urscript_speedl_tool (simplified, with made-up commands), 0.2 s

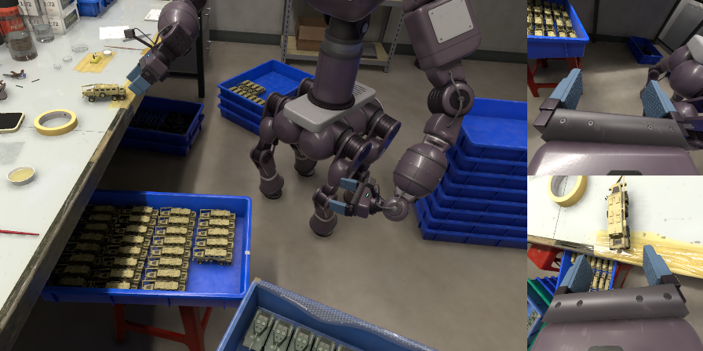R -335 546 1007, -69 64 -34, -32 15 93, 80. L 290 809 864, -88 14 46, 45 -8 89, 94. Camera 1369, 4 65 76, 100 -7 0

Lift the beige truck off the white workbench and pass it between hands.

right: speedl(in_tool([0.011, -0.003, 0.006, -0.36, 0.27, -0.26]), a=5)
right: rq_move(38)
left: speedl(in_tool([0.000, 0.000, 0.000, 0.00, 0.00, 0.00]), a=5)
left: rq_move(0)
